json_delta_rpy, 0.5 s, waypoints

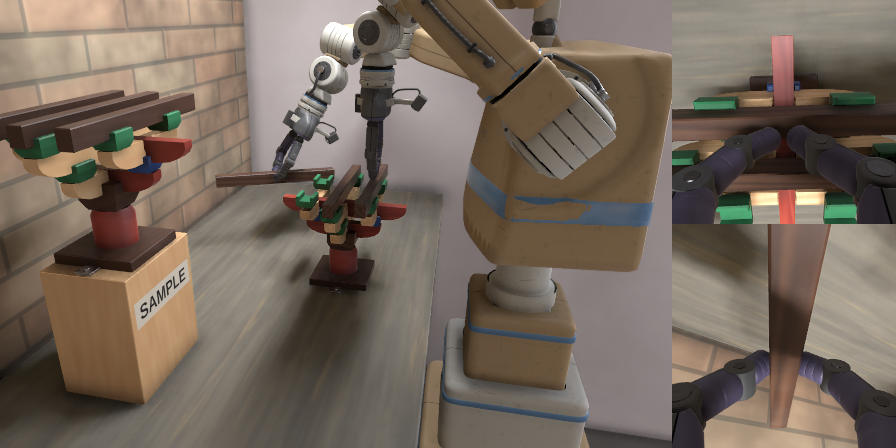R 522 -115 163, 44 25 -87, -49 87 0, 12, tips 0 -14 145, 0 14 147. L 290 18 224, 0 0 -100, 1 100 0, 3, tips 0 10 146, 0 -10 147. Base. Camera 160 937 487, 20 -91 -37, -98 -22 1

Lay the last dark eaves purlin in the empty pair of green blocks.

{"right": {"position": {"x": -44.8, "y": 47.6, "z": 40.9}, "rotation": {"roll": 0.1, "pitch": 0.1, "yaw": 32.7}, "grip": 0.00, "thumb": {"thumb_x": 0.0, "thumb_y": 26.9, "thumb_z": -15.2}, "index": {"index_x": 0.0, "index_y": -39.5, "index_z": -25.8}}, "left": {"position": {"x": 0.0, "y": 0.2, "z": -0.1}, "thumb": {"thumb_x": 0.0, "thumb_y": -0.1, "thumb_z": -0.2}, "index": {"index_x": 0.0, "index_y": -0.5, "index_z": 0.2}}}
